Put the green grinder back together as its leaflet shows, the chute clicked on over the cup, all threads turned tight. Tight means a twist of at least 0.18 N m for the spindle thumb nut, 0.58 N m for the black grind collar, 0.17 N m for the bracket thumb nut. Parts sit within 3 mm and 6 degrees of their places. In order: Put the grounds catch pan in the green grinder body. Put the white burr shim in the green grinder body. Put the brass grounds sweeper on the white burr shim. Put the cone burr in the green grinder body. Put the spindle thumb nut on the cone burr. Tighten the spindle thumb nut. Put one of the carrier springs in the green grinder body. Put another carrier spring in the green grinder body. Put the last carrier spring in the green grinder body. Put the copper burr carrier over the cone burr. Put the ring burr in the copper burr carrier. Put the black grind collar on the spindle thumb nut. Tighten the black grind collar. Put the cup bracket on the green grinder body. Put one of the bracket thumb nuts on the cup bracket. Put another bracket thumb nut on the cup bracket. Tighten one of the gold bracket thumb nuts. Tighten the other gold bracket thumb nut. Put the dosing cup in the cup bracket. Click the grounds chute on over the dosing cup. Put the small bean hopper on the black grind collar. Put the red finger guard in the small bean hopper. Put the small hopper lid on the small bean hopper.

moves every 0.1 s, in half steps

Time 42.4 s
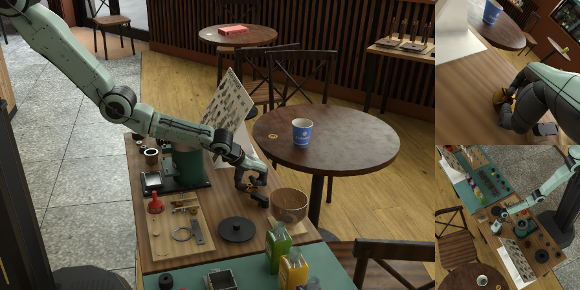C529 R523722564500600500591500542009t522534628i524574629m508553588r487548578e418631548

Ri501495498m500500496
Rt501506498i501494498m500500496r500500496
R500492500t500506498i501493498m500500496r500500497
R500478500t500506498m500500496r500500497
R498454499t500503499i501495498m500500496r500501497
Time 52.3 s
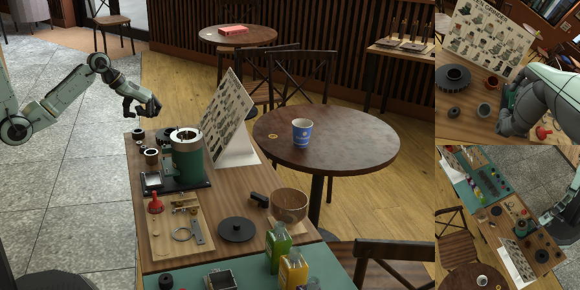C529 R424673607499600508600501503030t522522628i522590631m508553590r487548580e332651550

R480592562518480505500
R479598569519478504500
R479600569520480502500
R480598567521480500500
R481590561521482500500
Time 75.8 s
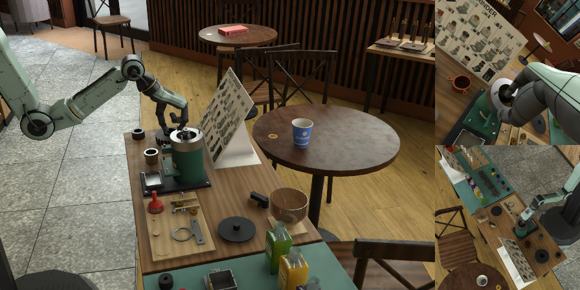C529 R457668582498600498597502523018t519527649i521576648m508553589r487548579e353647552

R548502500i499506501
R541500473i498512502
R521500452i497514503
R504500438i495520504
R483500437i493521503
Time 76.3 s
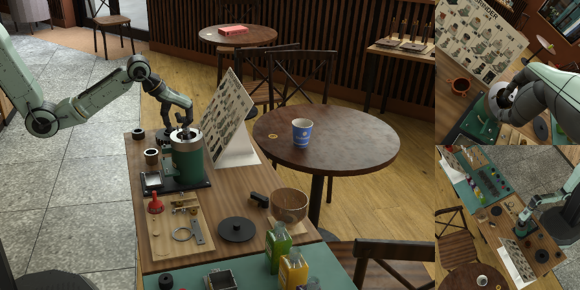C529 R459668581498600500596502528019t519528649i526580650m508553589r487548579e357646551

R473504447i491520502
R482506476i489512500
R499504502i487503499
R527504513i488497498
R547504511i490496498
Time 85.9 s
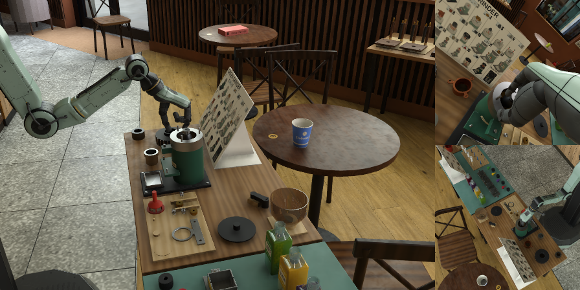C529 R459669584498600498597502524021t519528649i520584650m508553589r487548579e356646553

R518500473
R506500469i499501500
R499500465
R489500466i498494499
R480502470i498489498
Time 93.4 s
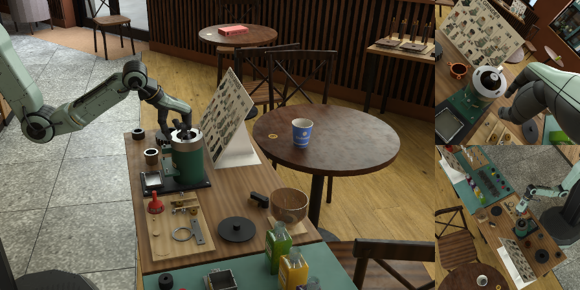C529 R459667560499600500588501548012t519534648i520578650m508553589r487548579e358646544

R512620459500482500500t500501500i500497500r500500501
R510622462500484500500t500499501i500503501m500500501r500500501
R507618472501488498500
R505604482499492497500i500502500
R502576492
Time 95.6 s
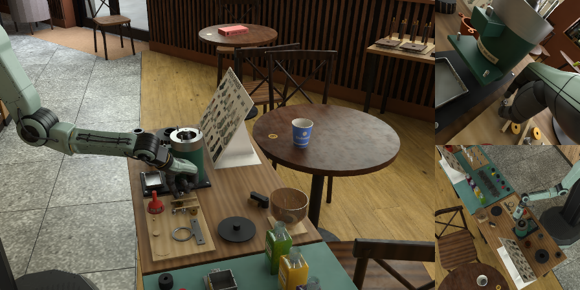C529 R462715550501600500580500560011t519535649i521578650m508553590r487548580e356646540

Rt500506500
Rt500506500i500495500
Rt500506500i501495500
Rt500505500i501495500
Rt500501499i500499499
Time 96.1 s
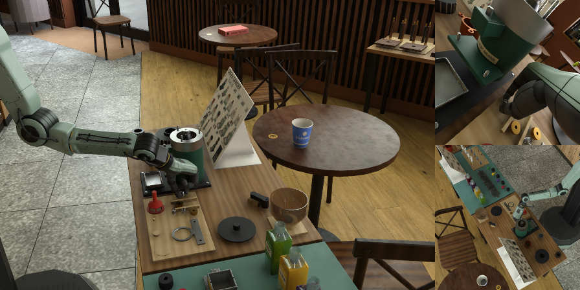C529 R462715550501600500580499560000t520542650i521571651m508553590r487548580e356646540

Rt500505498i500495498m500500499r500500499
Rt501508497i501492497m500499496r500500496
hold
R500498500m500500496r500500496
R500490500m500500496r500500497
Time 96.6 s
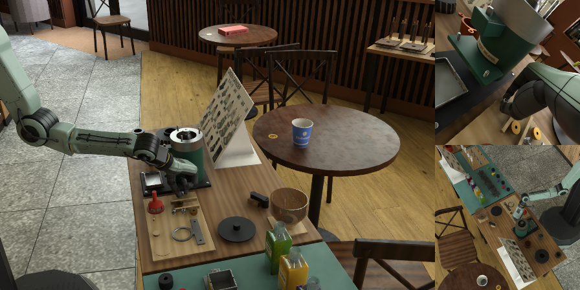C529 R462715550501600500580500560000t519543649i521570650m508552586r487548576e356646540

R500476500m500500496r500500497
R500454500m500500496r500500497
R499432502m500500496r500501497
R499410502
R500392504m500500496r500501497
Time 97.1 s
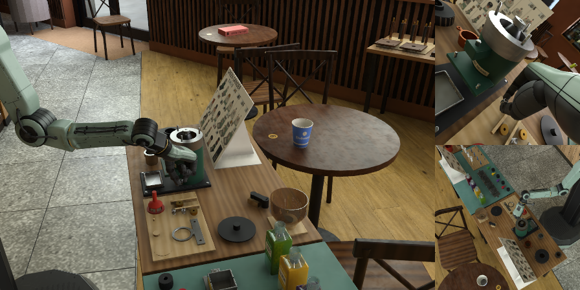C529 R462700551501600500580499560000t519543648i521570650m508552580r487549572e355646540

R501384510
R502384520m500501497r500501497
R503394543501502503500
R504404562501504503500
R504420569500506500500m500501499r500501499
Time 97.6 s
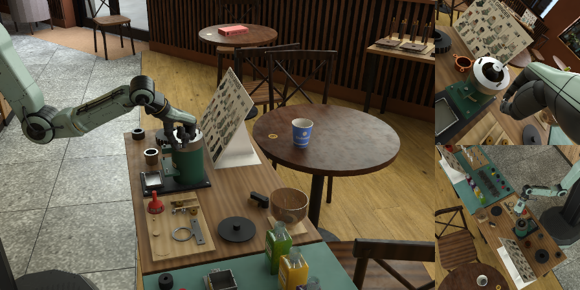C529 R463670559501600500581499558000t519543648i521570650m508553576r487550568e361645543

R505438563
R504472541502502501500
R501502519
R500510504
hold
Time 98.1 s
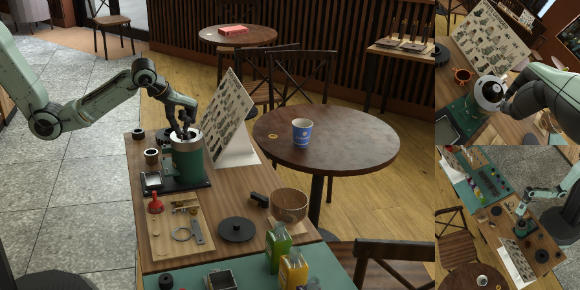C529 R463663569501600500583499556000t519543648i521570650m508554576r487551567e363644546

hold
hold
R500506500
R498512499499502502500
R498514499
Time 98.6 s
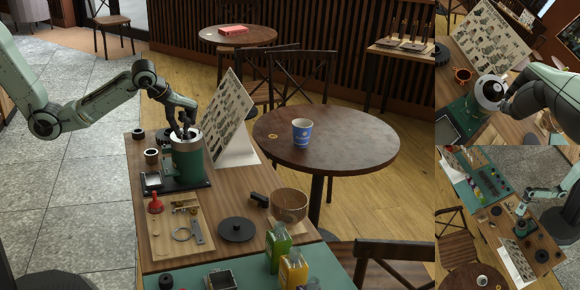C529 R463665569500600500583500556000t519543648i521570650m508554576r487551567e363644546

R500516500
R500518500
R500516500
R500514500
R499514502
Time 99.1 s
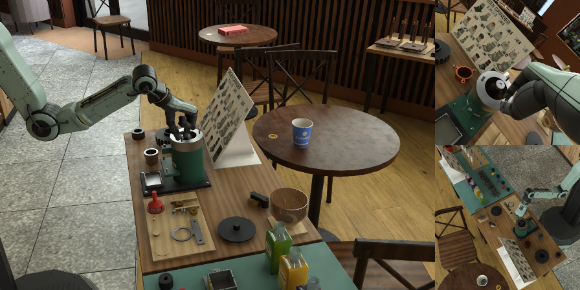C529 R463669569500600500583500556000t519543648i521570650m508554576r487551567e361644546

hold
R500502500
Rt503507498i501494498
hold
Rt502505499i500495499
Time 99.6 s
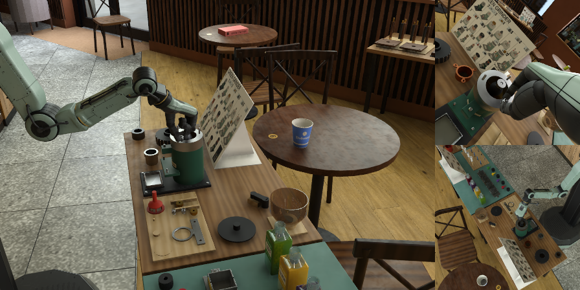C529 R463670569500600500583500556000t519543648i522570650m508554576r487551567e361645546

Rt500502500i500498500
Rt499500500i500501500
Rt499499500
hold
Rt500499500i500501500
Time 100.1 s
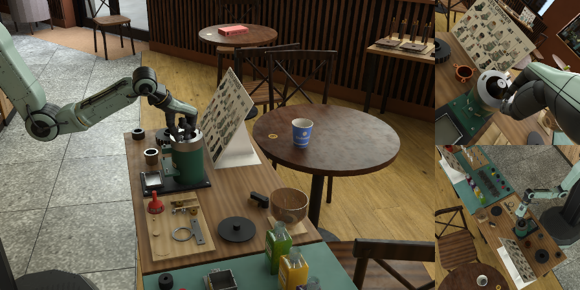C529 R463670569500600500583500556002t518542649i521572650m508554576r487551567e361645546

Rt500497500i499503500
Rt500496500i499505500
Rt501495500i500503500m500500502r500499502
Ri500502500r500498506
Rm500498508
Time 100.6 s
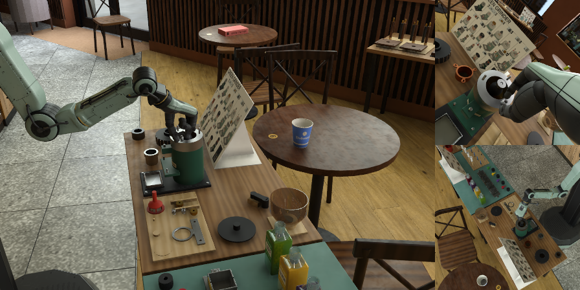C529 R463670569500600500583500556009t519537649i521576650m508554577r487550570e361645546

Rm500496508r500499507
Rm500499508r500499506
Rm499501506r500499506
hold
Rm500500503
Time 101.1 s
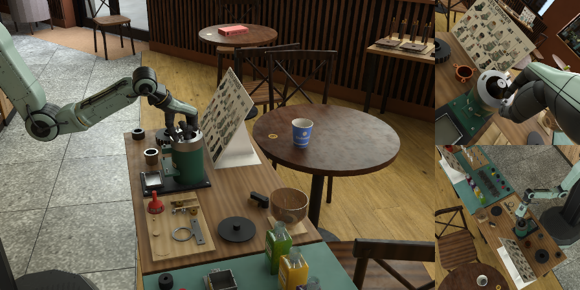C529 R463670569500600500583500556009t519536649i521576650m508552588r487548579e361645546

R500496500m500500502
R500476500
R499464495500504500500
R497492468500522500500
R493534440500540500500
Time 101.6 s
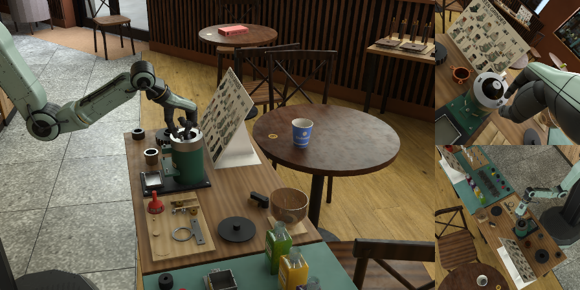C529 R463666566500600500587500549009t519536649i521576650m508552589r487548580e360645545

R488562424500552500500
R488572417500556500500
R489576415498558499500
R489578415498558499500
R488578417498558499500
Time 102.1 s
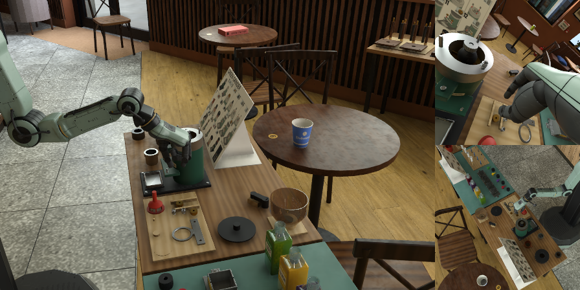C529 R460685544500600501600500500009t519536649i521576650m508552589r487548580e346649544

R488576417497558501500
R488568424497552501500
R490560437498542499500
R494546462497526498500
R497534485497512498500
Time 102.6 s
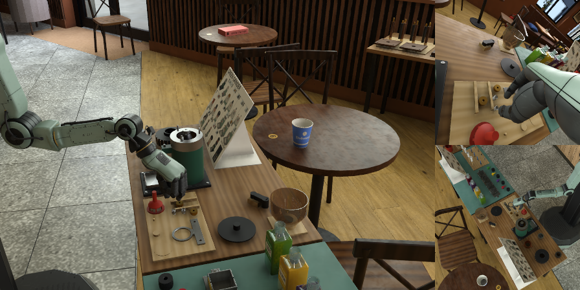C529 R457702526500600501591501459009t519536649i521576650m508552589r487548580e342649543

R499520497498504499500
hold
hold
hold
R500514500
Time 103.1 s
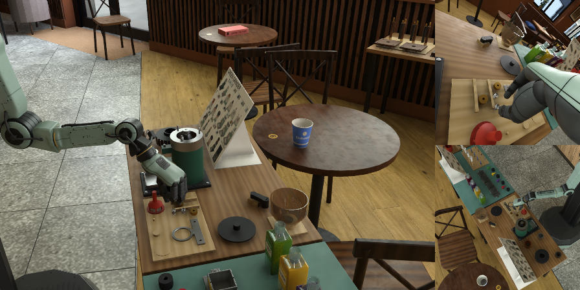C529 R457705526500600500590500457009t519536649i521576650m508552589r487548580e342649543

R500530500
R497538501
R500536500
R500530500
R500518500
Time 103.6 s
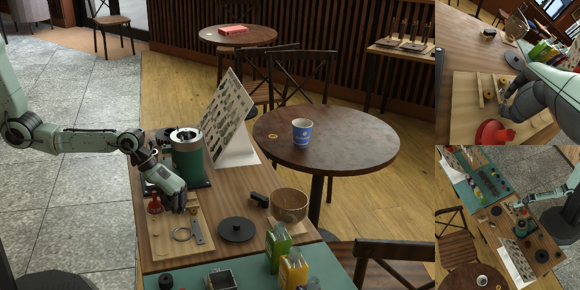C529 R457714526500600500590500457009t519536649i521576650m508552589r487548580e342649543

R500508500
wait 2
Rt500503500i500499500
Rt500506500i500496500
hold
Rt500505500i500496500
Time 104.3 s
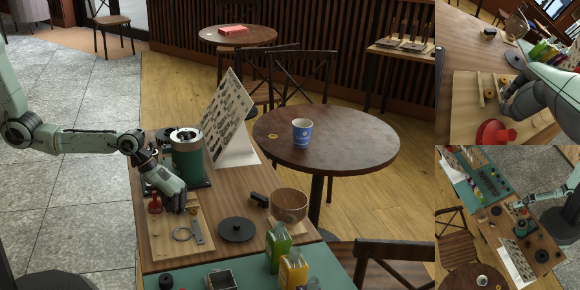C529 R457715526500600500590500457003t519541649i521573650m508552589r487548580e342649543

Rt500505500i500496500
Rt500505500i500496500
Rt500502499i500499499
Rt501505498i501496498m500500499r500500499
R500498500t501508497i501493498m500500496r500500496
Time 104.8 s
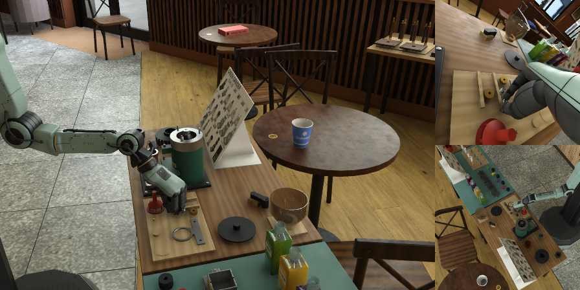C529 R457715526500600500590500457000t519543649i521571650m508553590r487548580e342649543

R500488500i501493498
R498476503m500500496r500500496
R492458514500498500500m500500496r500500497
R485440526500496500500t502505499i501496499m500500496r500500497
R473424547499492502500t501504499i500497499m500500496r500500497
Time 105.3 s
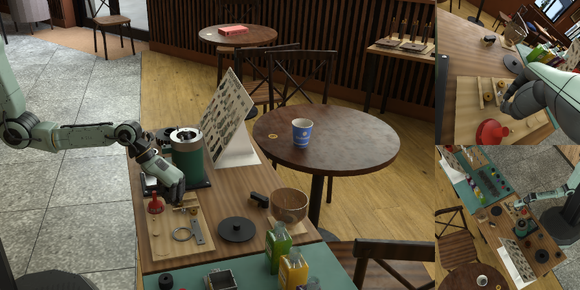C529 R455705529501600500591499459000t519544649i522570650m508553583r487548574e340650544

R465416565499490502500t502505499i501496499m500500496r500501497
R464412574502488501500t501506498
R467412578502488501500i501494498m500500497r500501498
R477416584501486503500t501507498i500493498m500501498r500501498
R487422592501486503500m500501498
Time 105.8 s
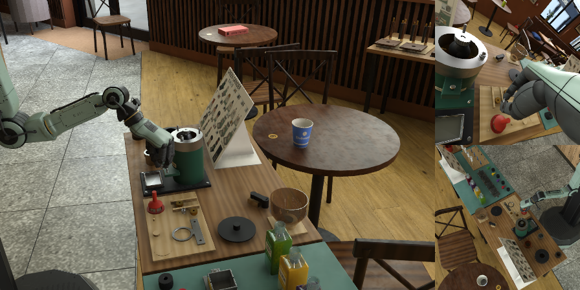C529 R447682549501600499595499469000t519544648i522571650m508553578r487550570e335650546

R502426598501484503500m500501498r500501498
R516434601501484503500r500501498
R528442604501484503500
R537452604502484501500
R544462597502484501500
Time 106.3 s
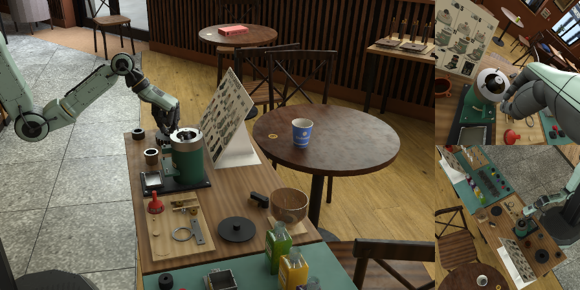C529 R452664576501600499599499483000t519544648i521571650m508554576r487551567e349648553

R542476579502486501500
R529496549502492501500
R513514521
R501514505
Rt502506498i501495498r500501500
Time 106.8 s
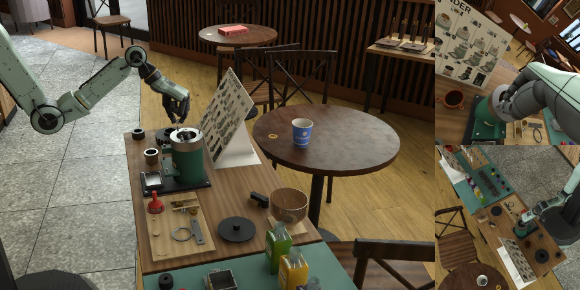C529 R458664588500600499599500489000t519544648i521571650m508554576r487551567e357645558

Rt502503499i501497499m500499501r500500501
Ri500498499m500499503r500499503
Rm500499504r500499504
Rr500499504
R501498498
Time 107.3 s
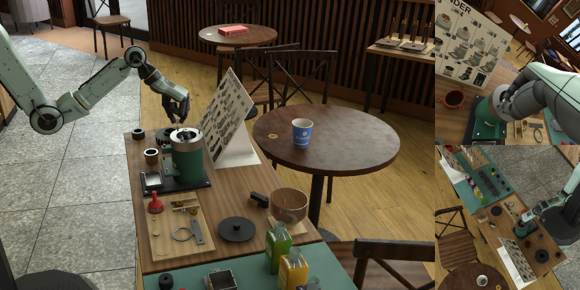C529 R458664588500600499599500489000t520544648i521572650m508553580r487550571e356645558

hold
R501500498t500503499i500496499m500500502
hold
hold
hold
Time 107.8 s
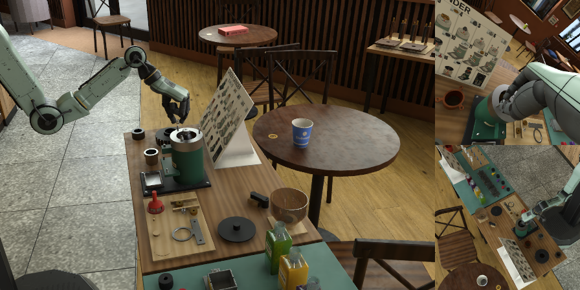C529 R458664588500600499599500489000t520544648i521571650m508553582r487550572e357645558

R497504501
R497510501503498499500
R499516502
R500516500500500500500
R500516500
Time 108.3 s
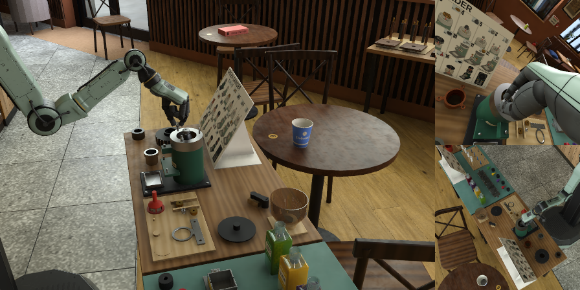C529 R458667588500600500599500490000t520544648i521571650m508553582r487550572e355646557

R500516500
R500516500
R500514500
hold
hold
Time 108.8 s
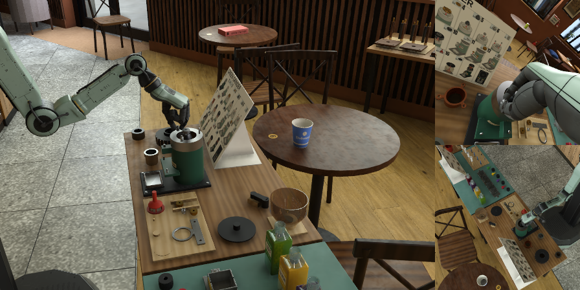C529 R458670588500600500599500490000t520543648i521571650m508553582r487550572e354646557

R500500500
hold
Rt500503500i500498500
Rt500501500i500499500
Rt500499500i500501500
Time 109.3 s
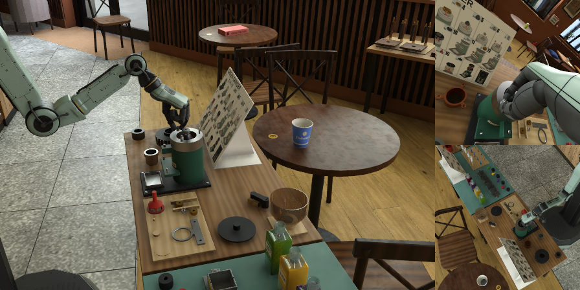C529 R458670588500600500599500490000t520543649i521571650m508553582r487550572e354646557

hold
Rt500499500i500501500
Rt500499500i500501500
Rt500497500i499503500
hold
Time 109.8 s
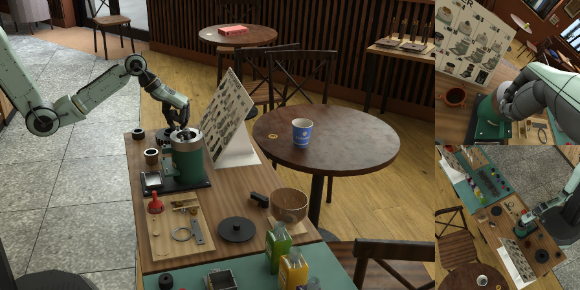C529 R458670588500600500599500490003t519541649i521573650m508553582r487550572e354646557

Rt500496500m500500502r500499503
Rm500499504r500499505
Ri500501500m500498505r500499506
Rt500499500i500501500m500499504
Rm500500503
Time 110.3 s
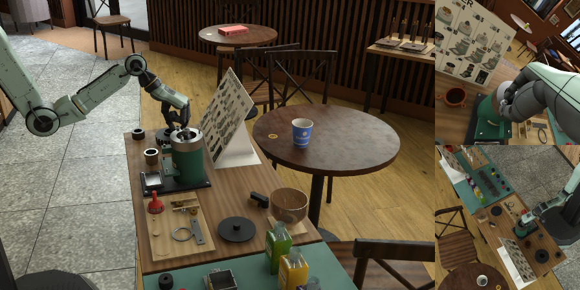C529 R458670588500600500599500490007t519537649i521576650m508551587r487549579e354646557

Rt500499500r500500501
R500496500m500501502
R498476499
R496460491500498500500
R484472456500492500500
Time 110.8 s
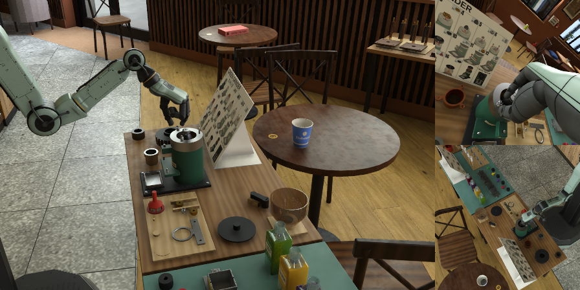C529 R457665587500600500600500491008t519536649i521576650m508552590r487549579e355646557

R470494416500486500500
R468516392500482500500
R474532384500480500500
R487548386499480502500
R502560393499480502500
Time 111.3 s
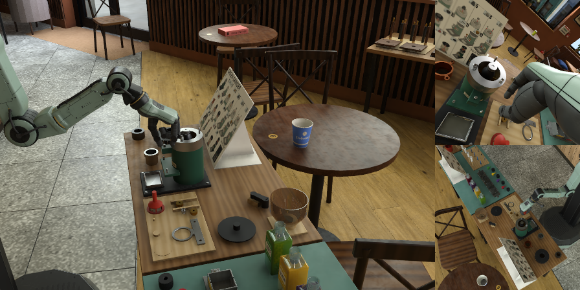C529 R451673557500600500600500510008t519536649i521576650m508552590r487549579e343649546

R517570399500482500500
R529576406500484500500
R542580415498484499500
R548582424498486499500
R547578435498488499500
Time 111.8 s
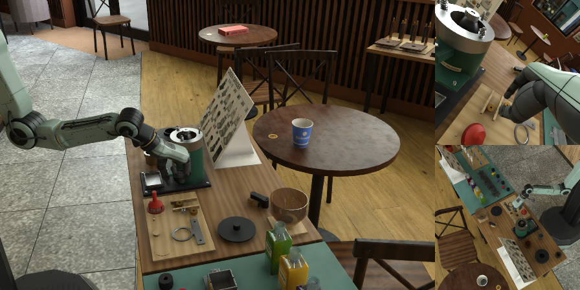C529 R460694533499600501597501525009t519536649i521576650m508552590r487549579e348648540

R543570446498490499500
R526552467499494497500
R510534487
R503518499498500499500
hold
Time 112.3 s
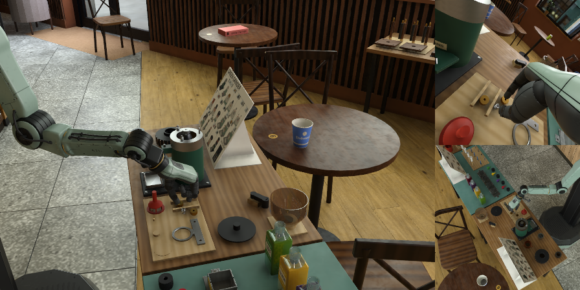C529 R465705527500600501596500529008t519536649i521576650m508552590r487549579e355646536

hold
R499500502
R499502502
R497514501
R498528499498500499500
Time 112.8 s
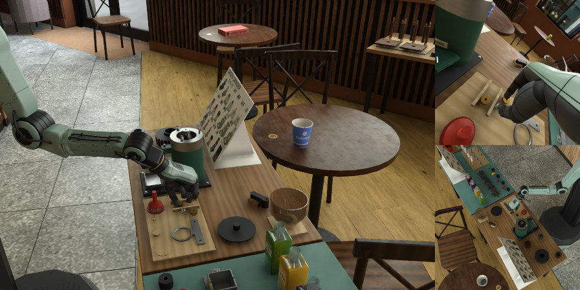C529 R465707527500600500596500529008t519536649i521576650m508552590r487549579e355646536

R498538499
R500538500
R500528500
R500516500
hold
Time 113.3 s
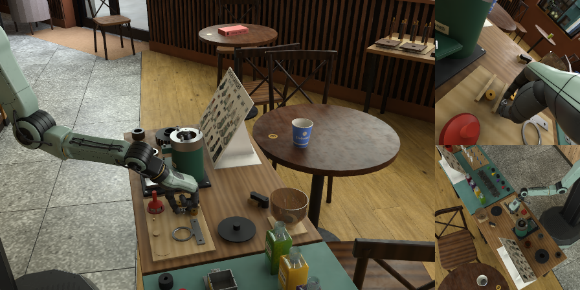C529 R465715527500600500596500529008t519536649i521576650m508552590r487549579e355646536

R500502500
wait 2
Rt500502500i500499500
Rt500505500i500496500
hold
Rt500505500i500496500
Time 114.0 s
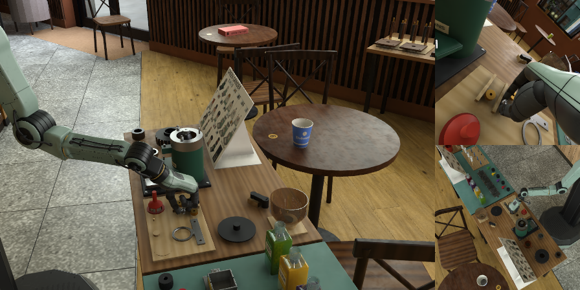C529 R465715527500600500596500529003t519540649i521573650m508552590r487549579e355646536

Rt500504500i500496500
Rt500504500i500496500
Rt500501500i500499500
Rt501505498i501496498m500500498r500500499
R500500500t501507497i501493497m500499496r500500496
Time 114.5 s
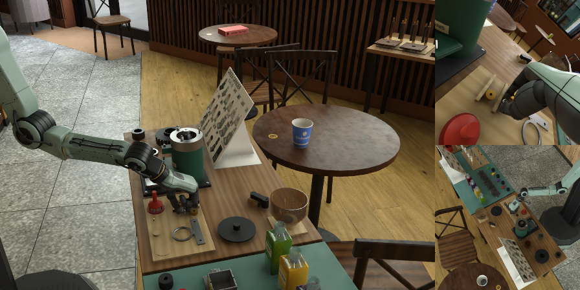C529 R465715527500600500596500529000t519542649i521571650m508552589r487549579e355646536

R500490500
R499476502t500507498i501493498m500500496r500500496
R500456504m500500496r500500497
R502438508500496500500m500500496r500500497
R507420527500490500500m500500496r500500497
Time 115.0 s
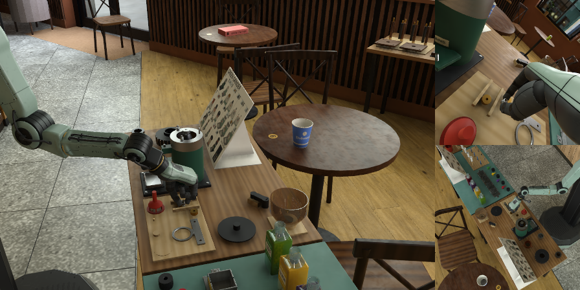C529 R465706528501600499595500530000t519544648i521570650m508552583r487549573e355646537

R512408548502484501500m500500496r500501497
R515408566502478501500
R517416579499474502500m500500496r500501497
R519422587499472502500
R520424590502470501500
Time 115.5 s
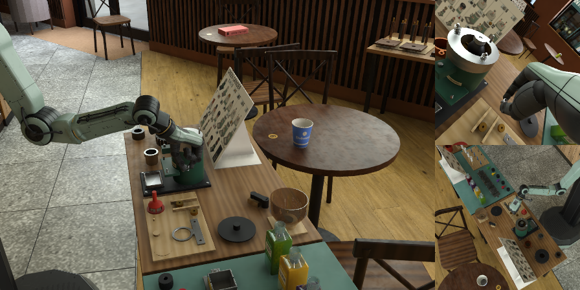C529 R469682546501600499587500549000t519544648i521570650m508552577r487550569e362644539

R522430594502468501500t501506498m500502498r500501498
R523436596502468501500
R523442601502466501500
R523448601502466501500
R520458590502470501500
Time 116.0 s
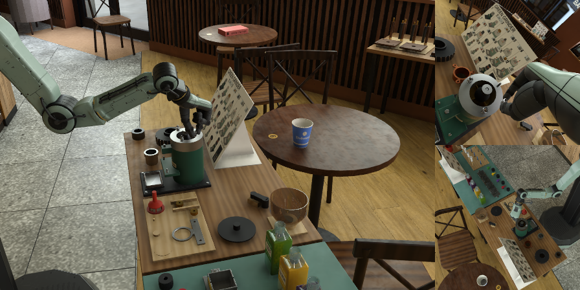C529 R475665572501600499568500573000t520544648i521570650m509554575r487551567e377637546

R515470573502476501500
R509494544500486500500
R503512518501494498500
R500514504
hold
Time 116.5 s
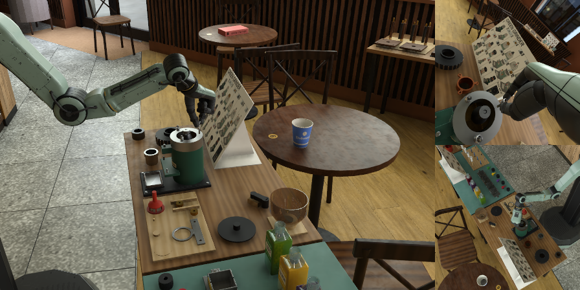C529 R477664583501600499559500581000t520544648i521570650m509554575r487551567e382633549

R500500500
hold
hold
R501504498502500501500
R504510498
R504514498
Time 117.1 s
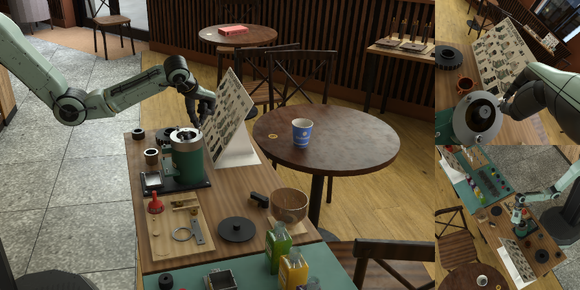C529 R478665583500600500559500581000t520544648i521570650m509554575r487551567e382633549

R501516498
R500516500
R499516502
R499516502
R500514500
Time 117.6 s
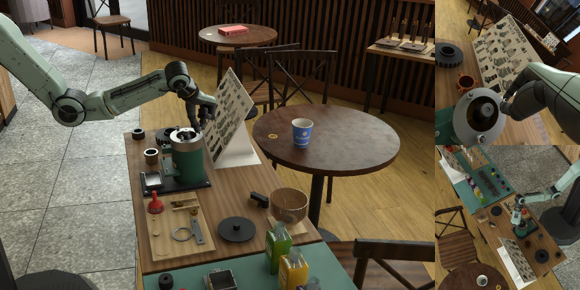C529 R478669583500600500559500581000t519543648i522570650m509554575r487551567e381634549

R500508500
hold
hold
hold
Rt500503499i500497499
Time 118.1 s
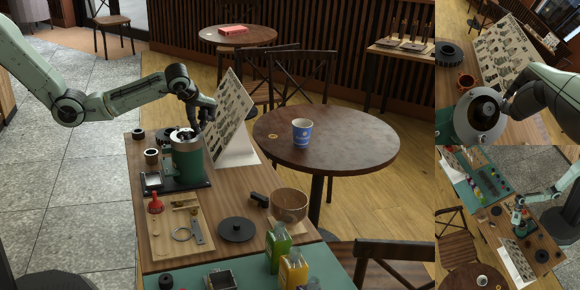C529 R478670583500600500559500581000t519543648i522570650m509554575r487551567e381634549

Rt500499500i500499500
Ri500501500
hold
Rt500499500i500501500
Ri500502500
